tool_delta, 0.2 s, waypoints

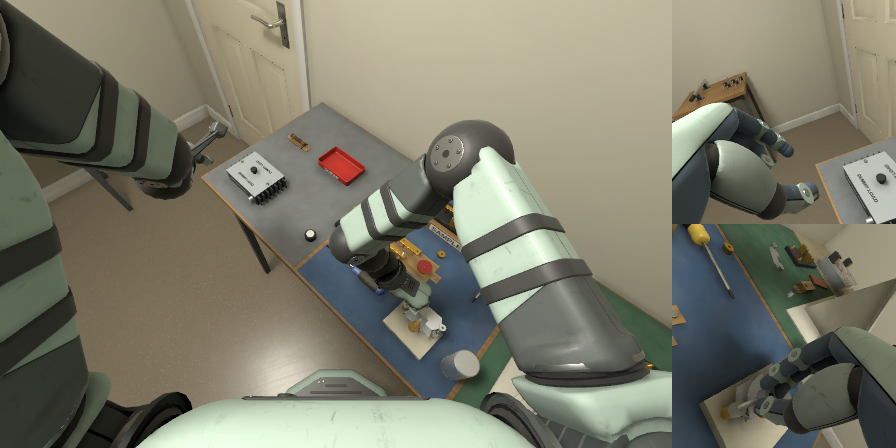R 171 660 211, 10 100 0, 89 -9 -45, 5, tips 13 26 105, 20 43 105, 6 45 105, -8 36 47. L -262 418 417, 19 83 53, 81 18 -56, 18, tips 13 -18 105, 13 -61 106, 6 -37 62, -9 -34 55. Base. Head 0 58. Camera 747, 0 85 53, 100 0 0

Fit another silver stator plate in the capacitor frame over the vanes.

R498500501500500500495t501514496i498494498m499493496r500500500 L500500500500500500501t500500500i500499500m500500500r500500500 B500500500 E499499
